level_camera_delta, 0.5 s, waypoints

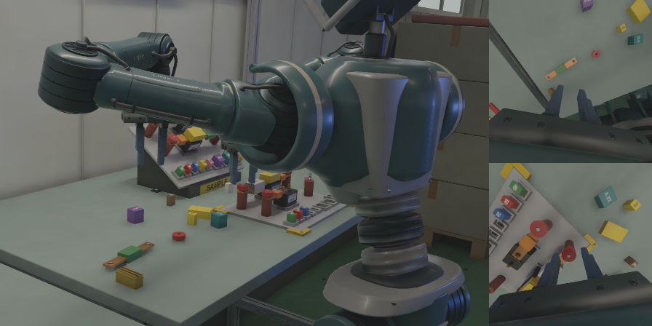R 21 392 1433, 0 100 -2, -91 -1 -42, 40. L -164 279 1124, 0 100 -1, 96 0 29, 28. Base. Camera 480, 2 24 97, 100 -7 0

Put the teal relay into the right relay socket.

R470497418500481500506 L500500500 B500500500
